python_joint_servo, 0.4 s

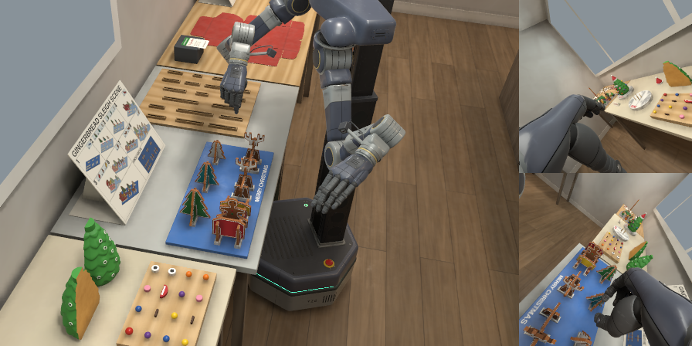R joints -1 50 -56 107 43 -88 14, 352 134 1078, 0 4 -100, 40 91 4, 10, tips 15 29 125, 16 65 126, 6 44 74, -10 40 66, -21 39 60. L joints 91 44 3 93 50 -90 -37, 233 698 1169, 39 27 -88, -73 -49 -48, 96, tips 15 12 123, 21 -106 124, 4 -106 125, -13 -107 122, -28 -104 102. Torso joints 674. Base. Camera 676 1622 2128, -20 -73 -66, -97 22 6
right.servo_j([-0.026, 0.878, -0.982, 1.860, 0.744, -1.539, 0.241])
right.gripper.move(0.010)
right.move_thumb(0.015, 0.029, 0.125)
right.move_index(0.016, 0.065, 0.126)
right.move_middle(0.006, 0.044, 0.074)
right.move_ring(-0.010, 0.040, 0.066)
right.move_little(-0.021, 0.039, 0.060)
left.servo_j([1.593, 0.773, 0.044, 1.615, 0.872, -1.563, -0.646])
left.gripper.move(0.096)
left.move_thumb(0.015, 0.012, 0.123)
left.move_index(0.021, -0.106, 0.124)
left.move_middle(0.004, -0.106, 0.125)
left.move_ring(-0.013, -0.107, 0.122)
left.move_little(-0.028, -0.104, 0.102)
torso.move(0.674)
base.move(0.000, 0.000, 0.000)

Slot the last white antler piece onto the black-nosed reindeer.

finish()
